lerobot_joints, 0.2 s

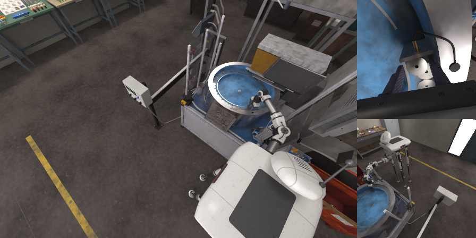R joints 4 100 -90 60 -77 96 -78, 806 294 103, -8 2 -100, -70 -71 5, 54. Torso joints 659. Base. Camera -214 325 1235, 34 33 -88, 68 -73 -1
{"j1.pos": 3.9, "j2.pos": 99.5, "j3.pos": -90.4, "j4.pos": 60.1, "j5.pos": -77.0, "j6.pos": 96.1, "j7.pos": -78.3, "grip.pos": 49, "t1.pos": 658.6, "forward.pos": 0.0, "left.pos": 0.0, "turn_left.pos": 0.0}

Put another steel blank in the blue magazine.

{"j1.pos": 4.0, "j2.pos": 99.4, "j3.pos": -90.5, "j4.pos": 60.2, "j5.pos": -77.1, "j6.pos": 96.0, "j7.pos": -78.3, "grip.pos": 13, "t1.pos": 658.6, "forward.pos": -0.1, "left.pos": -0.1, "turn_left.pos": 0.0}
